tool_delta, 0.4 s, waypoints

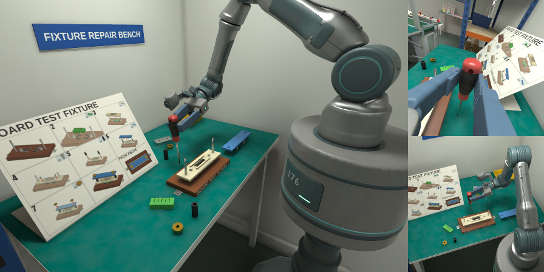R -116 312 745, -58 38 -72, -78 0 63, 31. Base. Camera 483, 0 43 90, 100 0 0

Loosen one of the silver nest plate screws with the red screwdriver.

R490499505500502500498 B500500500
